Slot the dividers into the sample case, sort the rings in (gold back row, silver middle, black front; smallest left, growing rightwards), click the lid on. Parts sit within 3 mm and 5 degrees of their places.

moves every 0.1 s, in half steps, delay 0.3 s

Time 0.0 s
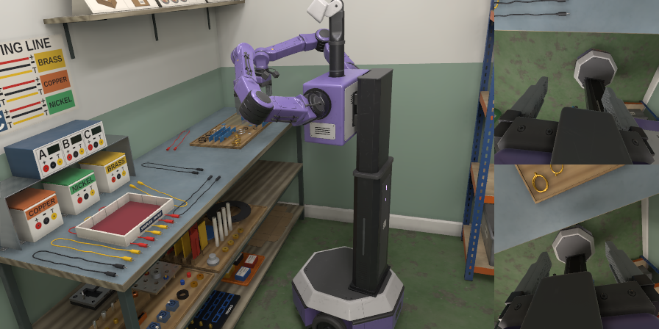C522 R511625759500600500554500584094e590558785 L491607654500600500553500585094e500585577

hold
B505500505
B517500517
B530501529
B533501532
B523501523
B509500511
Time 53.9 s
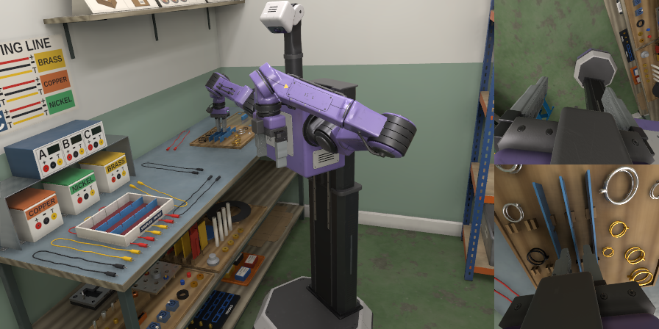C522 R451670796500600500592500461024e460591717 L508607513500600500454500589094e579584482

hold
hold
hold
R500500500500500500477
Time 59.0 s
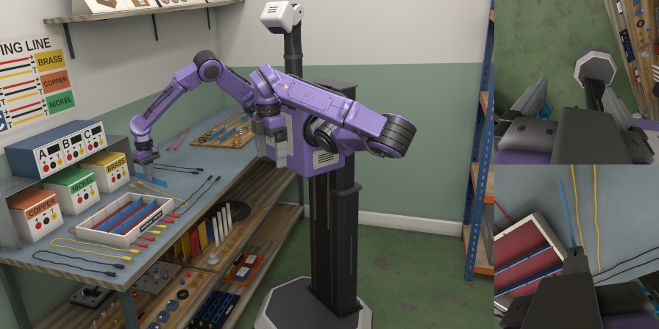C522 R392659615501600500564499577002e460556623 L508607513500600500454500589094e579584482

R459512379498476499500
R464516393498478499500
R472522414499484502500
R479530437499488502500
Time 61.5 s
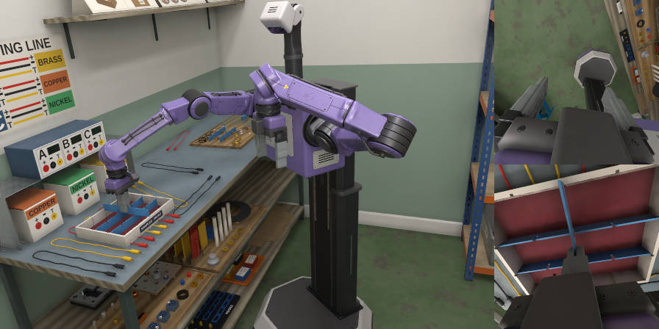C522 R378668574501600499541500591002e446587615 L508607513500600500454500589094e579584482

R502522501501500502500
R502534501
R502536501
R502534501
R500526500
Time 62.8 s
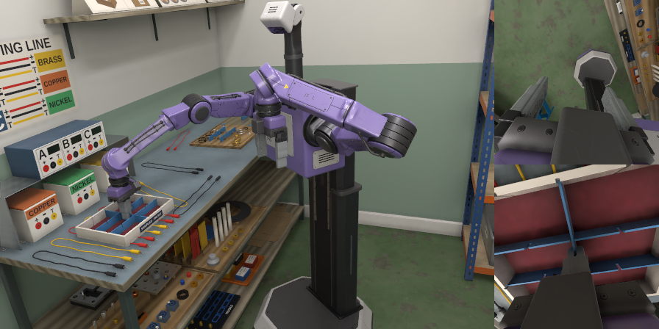C522 R378676574500600500541500591002e446591614 L508607513500600500454500589094e579584482

hold
R500496500
R500488500
R500478500
R500464500
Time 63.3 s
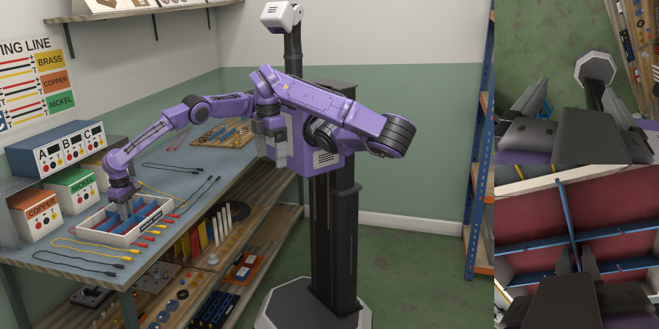C522 R378676574500600500541500591020e446591614 L508607513500600500454500589094e579584482

R503454503500502500500
R507440519500508500500
R514432542500514500500
R522438578500520500500
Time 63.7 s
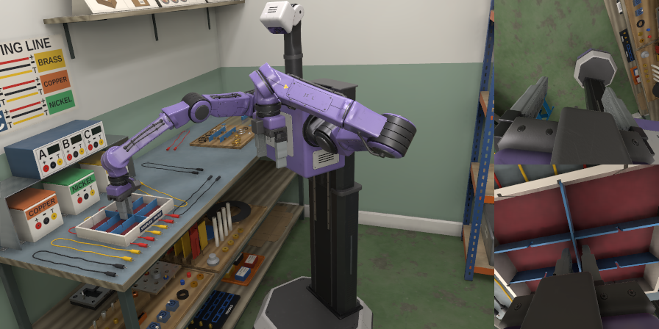C522 R378673574500600500541500591020e446589614 L508607513500600500454500589094e579584482

R531452605500524500500
R537470626501528498500e539402529
R540482636501528498500e536414532
R541490640501530498500e533426535
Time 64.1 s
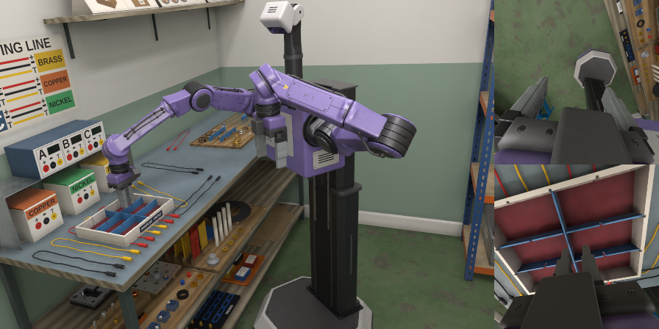C522 R380664580499600500546500589020e449577616 L508607513500600500454500589094e579584482

R542496642501530498500
R543498641501528498500
R543500641501528498500
R541500640501528498500
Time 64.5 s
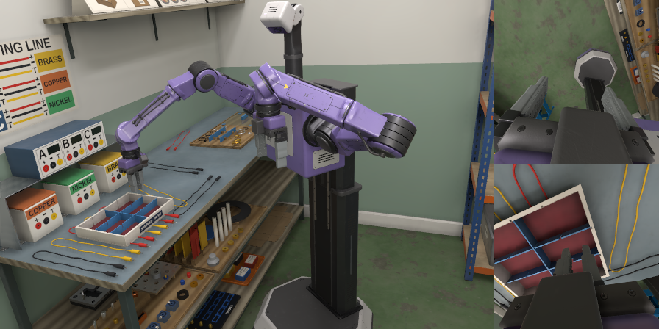C522 R386659601499600500559501580020e455562621 L508607513500600500454500589094e579584482

R541500640502528501500
R542500638502528501500
R542500638502528501500
R542500638501530498500
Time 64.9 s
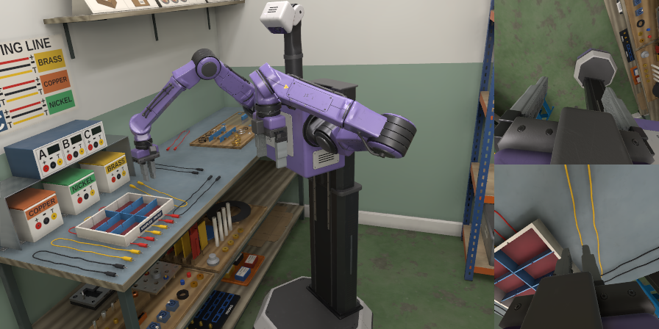C522 R392659623500600499571501570020e458553628 L508607513500600500454500589094e579584482

R542500638501530498500
R542502638501528498500
R542502638502528501500
R542500638502528501500
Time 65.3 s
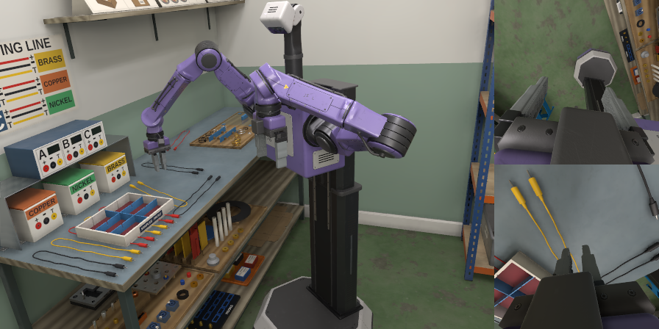C522 R398659646499600500582501558020e460548637 L508607513500600500454500589094e579584482

R542500638502528501500e496492555
R542500638501528498500e495496557
R542500638501528498500e493500558
R542500638501528498500
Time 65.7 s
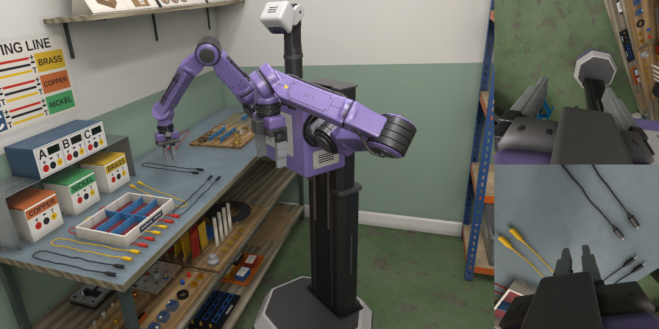C522 R404659666500600500589501545020e460545648 L508607513500600500454500589094e579584482

R542500638502528501500
R542500638502528501500
R542500638502528501500
R542500638502528499500
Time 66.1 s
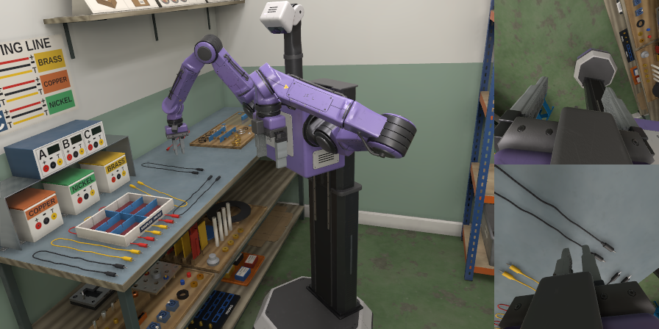C522 R411659691500600499596500529020e459544658 L508607513500600500454500589094e579584482

R542500638502528499500
R542500638501528498500
R542500638500528500500
R542500638502528501500
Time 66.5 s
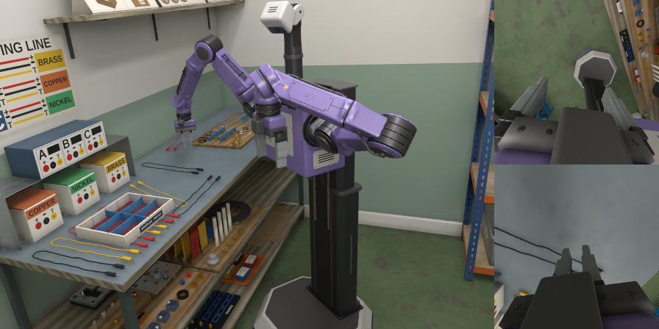C522 R417659711500600499599501515020e458546670 L508607513500600500454500589094e579584482

R542500638502528501500
R540500638502528501500e492546569
R540500638502528501500e488556567
R540500638502528499500
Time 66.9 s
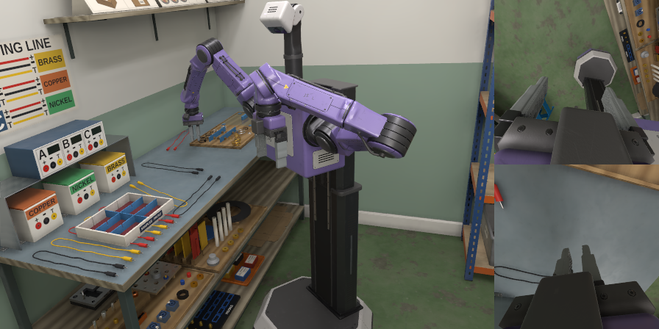C522 R424659736500600499600500497020e458550682 L508607513500600500454500589094e579584482

R540502638502528499500
R540504631502528501500e500572575
R537506624502526501500e505576573
R531510610502522501500e511576568
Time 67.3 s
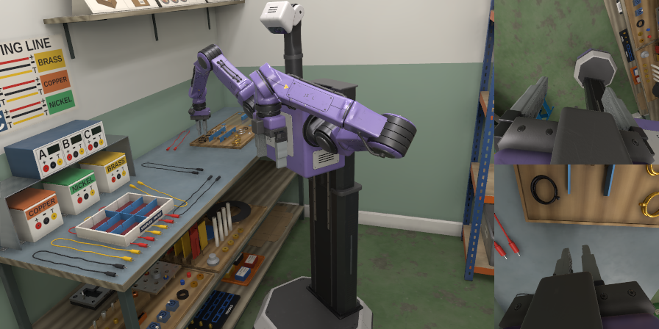C522 R431659758500600499598500481020e457558694 L508607513500600500454500589094e579585482

R526514594502518501500e513574560
R520520571502514501500e507568546
R513524552
R508520530
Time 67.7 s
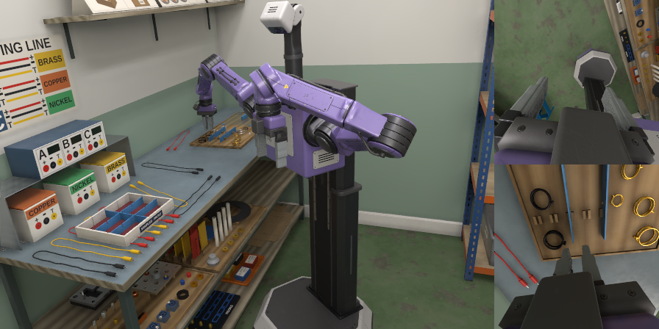C522 R437660779500600499594500467020e458570706 L508607513500600500454500589094e579585482

hold
R501504504
hold
hold
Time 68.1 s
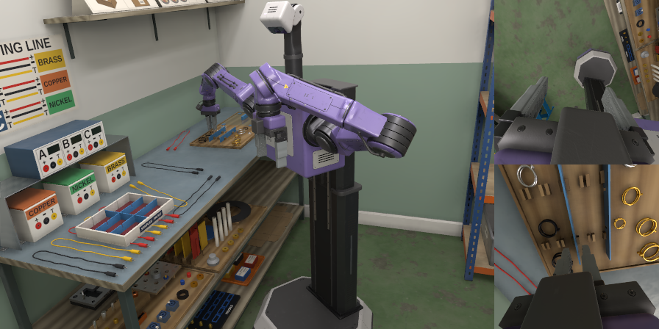C522 R440664789500600500592500461020e459580713 L508607513500600500454500589094e579584482

hold
R507510519500500500504
R514518538
R522526553
R523532555
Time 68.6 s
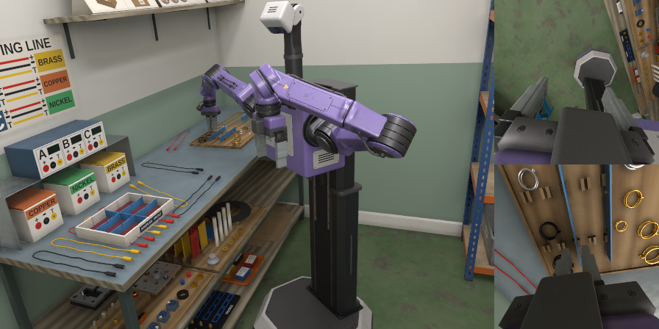C522 R440664790500600500592500461020e459581713 L508607513500600500454500589094e579584482

R520536544
R514540529
R508536515
R504532507
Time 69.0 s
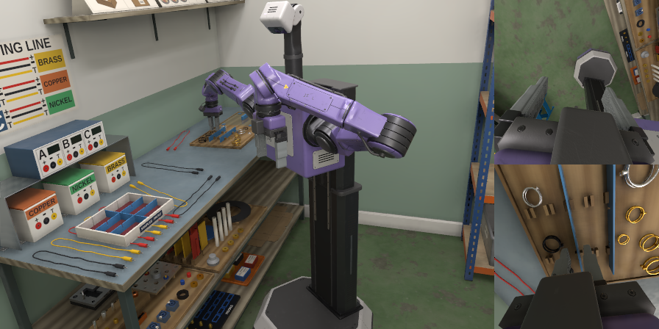C522 R442668797500600500592500461024e464589719 L508607513500600500454500589094e579584482

hold
R501512502
hold
hold
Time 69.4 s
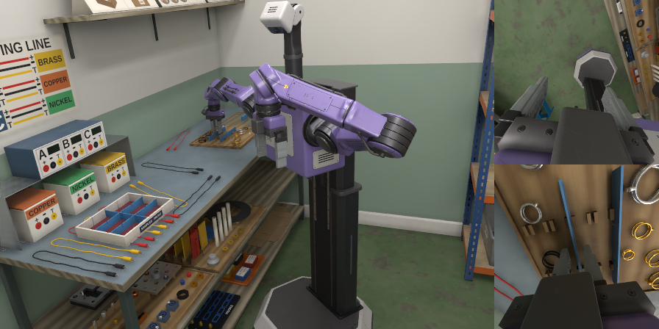C522 R444674801500600500592500461024e467598723 L508607513500600500454500589094e579584482

hold
R500500500500500500476
hold
hold
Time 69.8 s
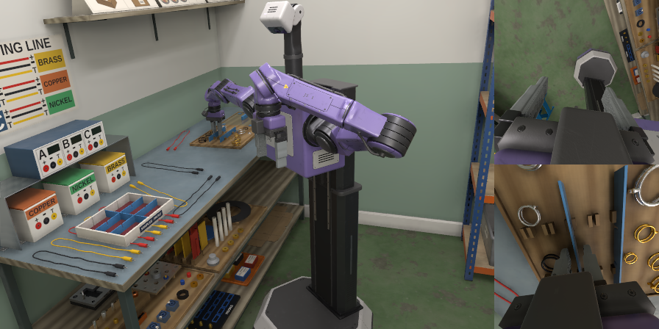C522 R444675801500600500592500461024e468599723 L508607513500600500454500589094e579584482

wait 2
R501496498
R501494498
R500484500
R500474500
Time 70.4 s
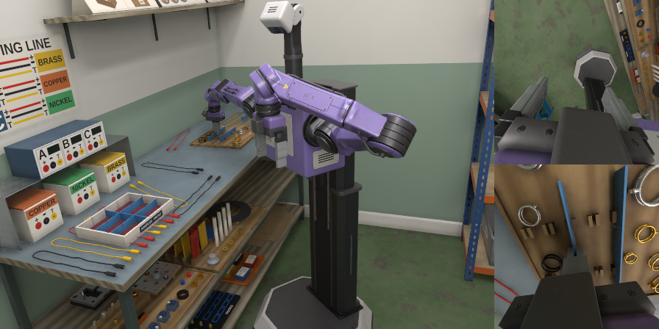C522 R444675801500600500592500461002e468600723 L508607513500600500454500589094e579584482

R500458500
R499444496500498500500
R491436474500492500500e465436471
R485436447500486500500
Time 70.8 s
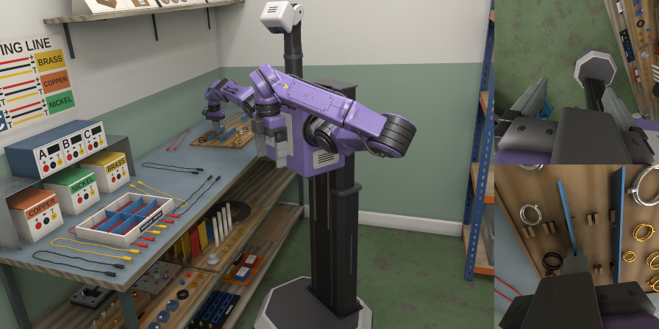C522 R444673801500600500592500461002e467598723 L508607513500600500454500589094e579584482

R473450410500478500500
R466466379498474499500
R461480361498470499500
R461490354497470497500
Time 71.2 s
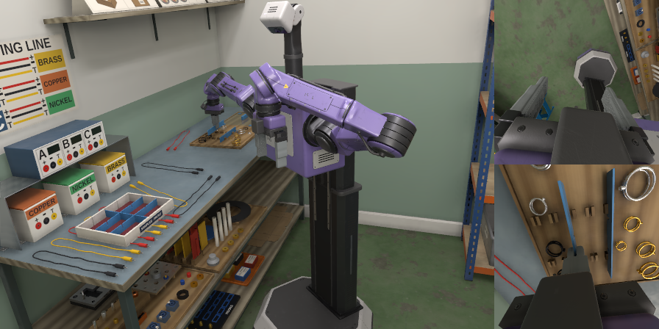C522 R443664798499600501593501464002e463589718 L508607513500600500454500589094e579584482

R461496354497470497500
R461500354497470497500
R460500356498470499500e476444394
R460500356498470499500
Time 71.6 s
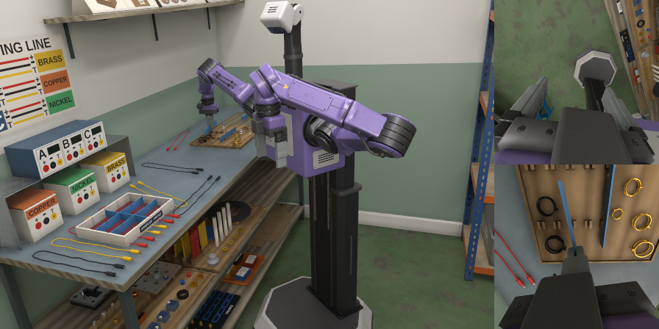C522 R437659778499600501598501479002e453571702 L508607513500600500454500589094e579584482

R460500356498470499500
R460500356498470499500
R460500356498470499500
R460500356498468499500
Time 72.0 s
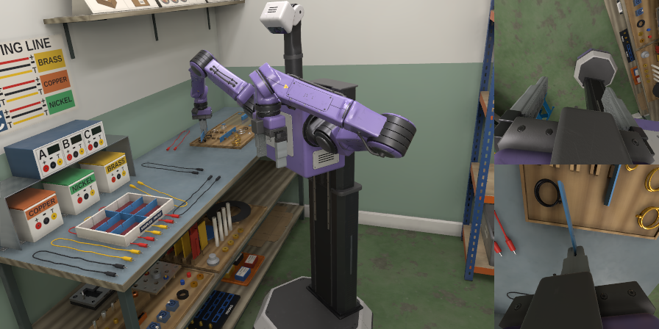C522 R431659755500600501600500495002e449561685 L508607513500600500454500589094e579584482

R458500356498470499500
R458500358498470499500e512478405
R458500358498470499500e516482407
R460500358498470499500e520486408
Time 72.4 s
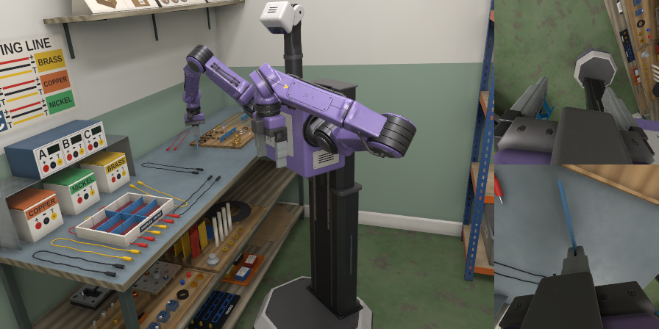C522 R425659731500600500599500512002e449554668 L508607513500600500454500589094e579584482

R460500358498470499500
R458500358498470499500
R458500358498470499500
R458500356498470501500
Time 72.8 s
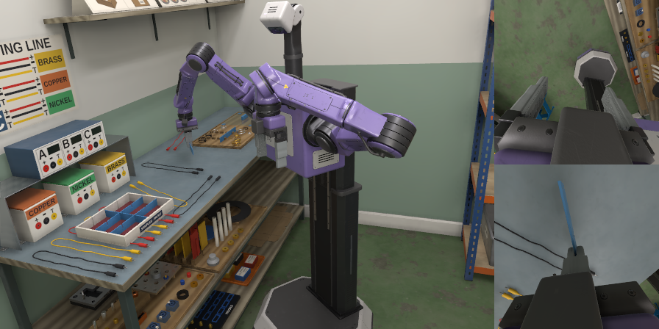C522 R419659711500600500596500527002e452551653 L508607513500600500454500589094e579584482

R458500356498470501500
R458498356498470501500e528506429
R458498358500470500500
R458500356500470500500
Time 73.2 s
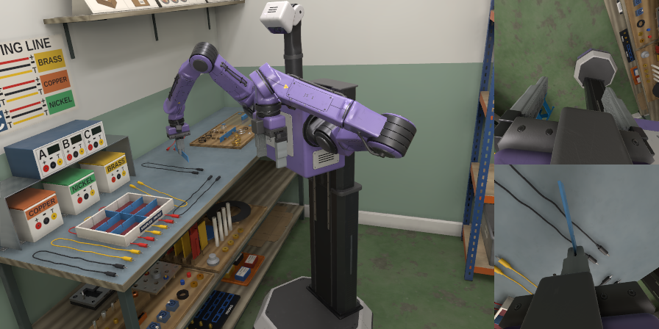C522 R412659688501600500590499543002e456550640 L508607513500600500454500589094e579584482

R456500355498470499500e521506465
R458500356498470499500e514498488
R458498358498470501500e506496500
R458498358498470501500e499502496
